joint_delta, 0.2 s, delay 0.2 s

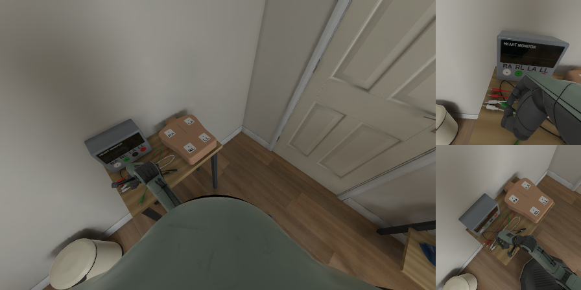R joints -43 5 120 12 -83 29, 396 418 53, -25 39 -88, 89 46 -4, 0, tips 22 44 128, 24 67 131, 8 54 76, -13 52 67. Torso joints 557. Base. Camera 104 -2 749, 60 -2 -80, -3 -100 0

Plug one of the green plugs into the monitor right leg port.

R421525471272505762501t505525484i505476482m500500500r500500500 B500500500
